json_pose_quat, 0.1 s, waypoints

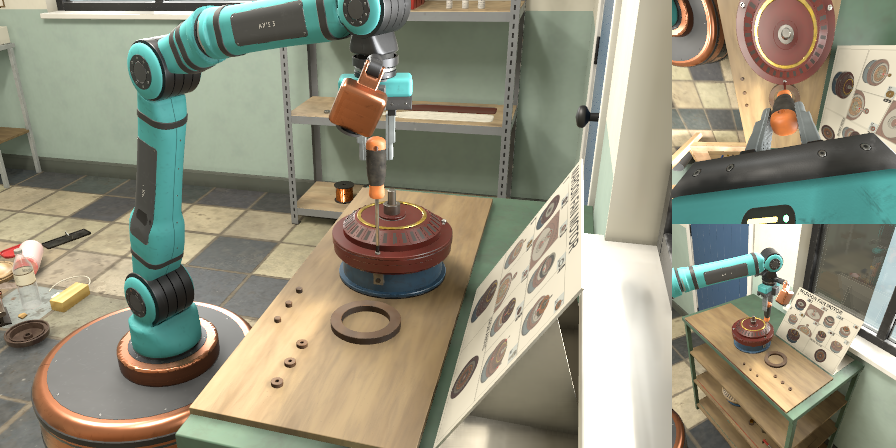R 669 -318 282, 0 0 -100, 99 14 0, 31. Base. Camera 832 -1323 620, -21 89 -41, 98 21 -4
{"arm": {"position": [0.669, -0.318, 0.282], "rotation": [0.001, 0.656, 0.755, -0.001], "gripper": 0.031}, "base": [0.000, 0.000, 0.000]}

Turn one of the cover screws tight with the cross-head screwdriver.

{"arm": {"position": [0.671, -0.317, 0.280], "rotation": [0.000, 0.898, 0.440, 0.003], "gripper": 0.000}}
